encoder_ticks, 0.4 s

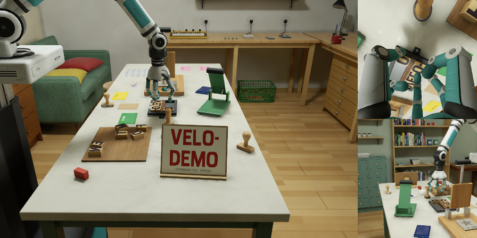R joints -21 46 98 0 36 -132, 577 195 94, 0 0 -100, -89 46 0, 44, tips 0 -53 146, 25 -8 109, 11 15 147, -10 15 146, -25 -8 108. Torso joints 766. Base. Camera 688 -1095 558, -2 91 -40, 100 2 0
1814,2569,3165,2048,2455,545,44,0,-53,146,25,-8,109,11,15,147,-10,15,146,-25,-8,108,766,0,0,2048

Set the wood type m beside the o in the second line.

1869,2488,3333,2045,2367,1012,44,0,-53,146,26,-8,109,11,16,147,-10,15,146,-25,-8,108,766,0,0,2048
